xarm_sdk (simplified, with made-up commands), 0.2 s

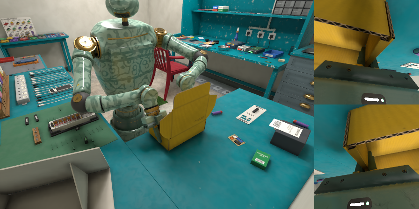R 587 -130 34, 49 -1 -87, 2 100 0, 9. L 597 95 37, 51 0 -86, 2 100 0, 9. Base. Camera 1038 -489 578, -68 51 -53, 60 80 -1
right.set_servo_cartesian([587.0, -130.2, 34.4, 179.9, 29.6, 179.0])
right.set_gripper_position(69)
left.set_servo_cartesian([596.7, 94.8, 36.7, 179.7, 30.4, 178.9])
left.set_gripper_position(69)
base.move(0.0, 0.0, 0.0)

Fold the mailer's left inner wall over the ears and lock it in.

right.set_servo_cartesian([581.4, -129.5, 50.7, 179.9, 29.5, 179.0])
right.set_gripper_position(270)
left.set_servo_cartesian([590.5, 94.1, 54.4, 179.7, 30.4, 179.4])
left.set_gripper_position(270)
base.move(0.0, 0.1, 0.0)
